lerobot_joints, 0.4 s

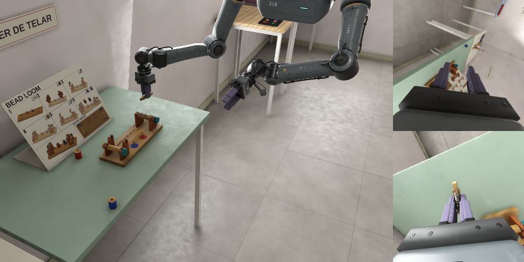R joints 10 11 42 78 29 -93 -61, 356 -595 71, 0 1 -100, 18 98 1, 13. L joints 50 11 -108 96 45 -64 -29, 480 -116 210, 83 -30 -47, 49 0 87, 41. Torso joints 702. Base. Camera 1695 310 952, -75 -35 -57, -43 90 1
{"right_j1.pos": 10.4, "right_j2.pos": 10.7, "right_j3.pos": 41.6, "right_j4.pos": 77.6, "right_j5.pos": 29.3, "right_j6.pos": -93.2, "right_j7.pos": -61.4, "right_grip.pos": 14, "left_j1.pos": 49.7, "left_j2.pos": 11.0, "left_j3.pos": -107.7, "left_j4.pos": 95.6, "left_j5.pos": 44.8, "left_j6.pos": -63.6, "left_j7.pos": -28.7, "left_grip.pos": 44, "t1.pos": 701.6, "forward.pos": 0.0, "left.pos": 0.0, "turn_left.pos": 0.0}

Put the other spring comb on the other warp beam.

{"right_j1.pos": 15.3, "right_j2.pos": 10.6, "right_j3.pos": 32.8, "right_j4.pos": 78.1, "right_j5.pos": 20.8, "right_j6.pos": -98.1, "right_j7.pos": -67.4, "right_grip.pos": 0, "left_j1.pos": 49.8, "left_j2.pos": 11.1, "left_j3.pos": -107.7, "left_j4.pos": 95.6, "left_j5.pos": 44.8, "left_j6.pos": -63.7, "left_j7.pos": -28.7, "left_grip.pos": 44, "t1.pos": 701.6, "forward.pos": 0.0, "left.pos": 0.0, "turn_left.pos": 0.0}
